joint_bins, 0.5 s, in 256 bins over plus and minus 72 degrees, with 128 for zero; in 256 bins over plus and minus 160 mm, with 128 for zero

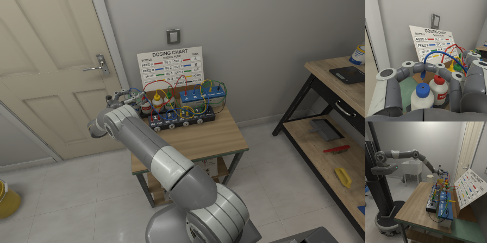R joints -18 81 7 57 104 -107 82, 855 22 974, 57 -81 10, -82 -58 0, 0, tips 0 -15 159, 30 95 176, 0 5 162, -30 95 177. Torso joints 801. Base. Head -28 50. Camera 8 121 1665, 57 -30 -77, -46 -89 0

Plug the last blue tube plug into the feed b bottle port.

128 129 128 127 128 128 128 0 128 128 128 128 128 128 128 128 128 128 128 128 128 128 128 128 128 128
